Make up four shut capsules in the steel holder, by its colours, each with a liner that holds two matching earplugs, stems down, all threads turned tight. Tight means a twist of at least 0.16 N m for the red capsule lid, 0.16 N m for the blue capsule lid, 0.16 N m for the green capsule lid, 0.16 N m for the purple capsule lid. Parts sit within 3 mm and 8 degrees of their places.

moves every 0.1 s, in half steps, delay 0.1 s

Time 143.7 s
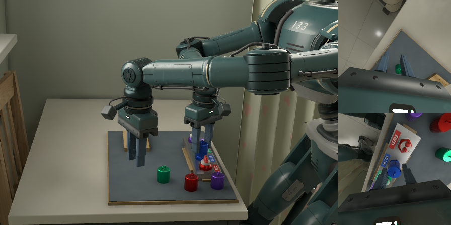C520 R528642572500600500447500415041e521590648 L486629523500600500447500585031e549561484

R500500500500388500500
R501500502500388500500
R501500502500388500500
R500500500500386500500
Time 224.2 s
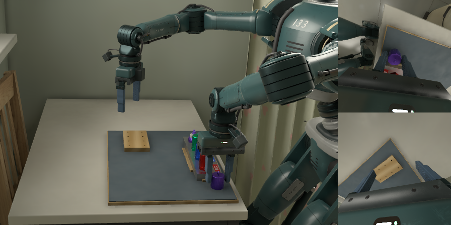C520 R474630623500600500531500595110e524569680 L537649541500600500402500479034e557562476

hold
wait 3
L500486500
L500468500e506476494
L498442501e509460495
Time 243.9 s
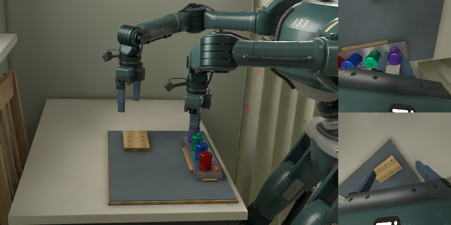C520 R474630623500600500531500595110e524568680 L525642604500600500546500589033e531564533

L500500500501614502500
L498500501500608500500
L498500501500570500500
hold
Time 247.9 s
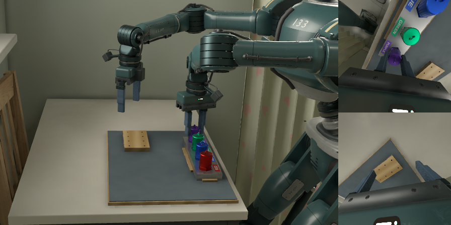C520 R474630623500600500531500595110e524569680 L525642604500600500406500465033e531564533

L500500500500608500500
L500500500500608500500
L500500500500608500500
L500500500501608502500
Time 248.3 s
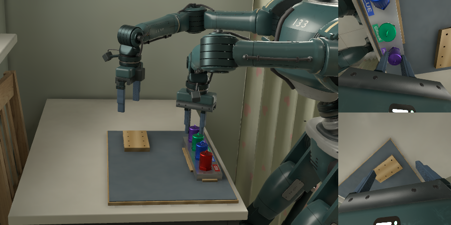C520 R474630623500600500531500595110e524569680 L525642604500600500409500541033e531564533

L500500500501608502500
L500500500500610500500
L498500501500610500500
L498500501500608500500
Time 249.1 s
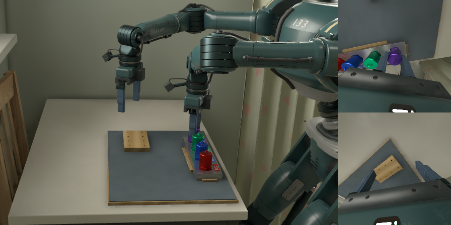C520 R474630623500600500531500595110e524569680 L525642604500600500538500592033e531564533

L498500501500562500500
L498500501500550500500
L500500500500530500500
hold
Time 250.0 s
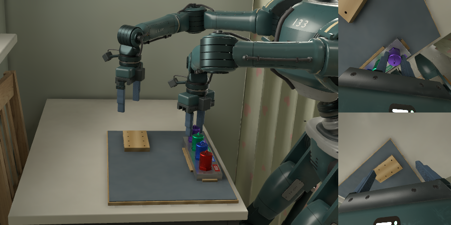C520 R474630623500600500531500595110e524569680 L524642604500600500574500568033e531564533

L502500499500534500500
L500500500500530500500
L500500500500518500500
hold
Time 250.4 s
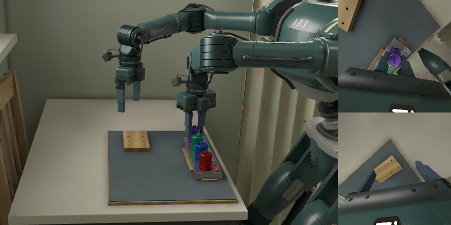C520 R474630623500600500531500595110e524569680 L525642604500600500586500552033e531564533

hold
L500500500500502500510
L500500500500502500509
hold
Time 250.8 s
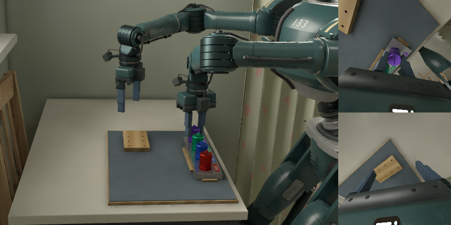C520 R474630623500600500531500595110e524569680 L525642604500600500587500549039e531564533

hold
L500498500
L500486500
L500468500
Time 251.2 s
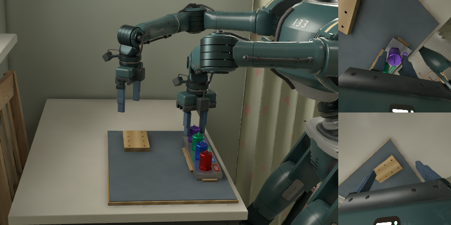C520 R474630623500600500531500595110e524569680 L525641604500600500587500549041e531564533

L499442498e501462490
L500422496500498500540e503448489
L498412480500490500540
L499410464499480498540
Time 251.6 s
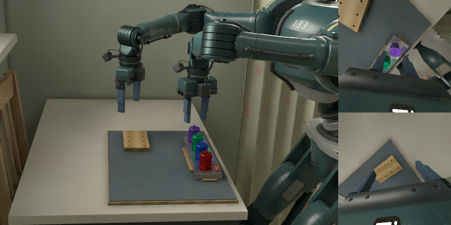C520 R474630623500600500531500595110e524569680 L525629603499600500587500550050e531558531

L496424438499468498540
L495440421500458500540
L495464407500452500537
L495484404499452498500
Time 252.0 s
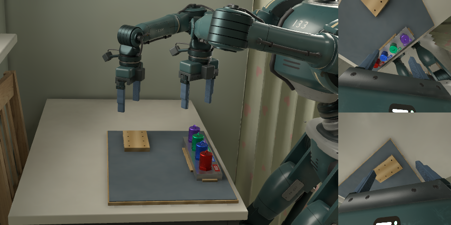C520 R474630623500600500531500595110e524569680 L524614590499600501572500570086e534548518

L496498402499450498500
L496500402499450498500e538494415
L496502402500450500500e544492419
L495502404500450500500
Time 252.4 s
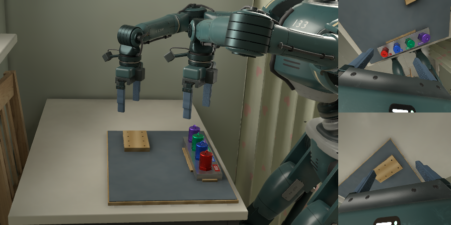C520 R474629623500600500531500595110e524569680 L523613567500600501538499592110e544546495

L496502409497452499500
L496498418497458499500
L498500437499468498500
L498500460500480500500
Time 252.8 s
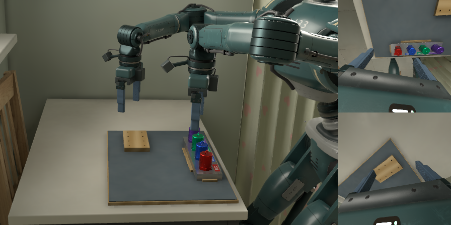C520 R474630623500600500531500595110e524569680 L522613550500600500509500600110e553546482

hold
L500500496
hold
hold
hold
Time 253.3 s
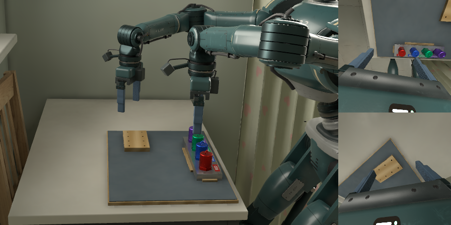C520 R474630623500600500531500595110e524569680 L522613548500600500506500600110e554547481

hold
hold
hold
L500500500500498500500
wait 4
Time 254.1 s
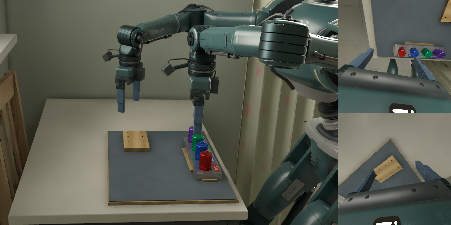C520 R474630623500600500531500595110e524569680 L522613548500600500505500600110e554547481

hold
hold
hold
hold
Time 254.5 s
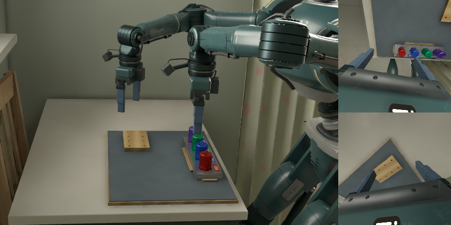C520 R474630623500600500531500595110e524569680 L522613548500600500505500600110e554547481

done
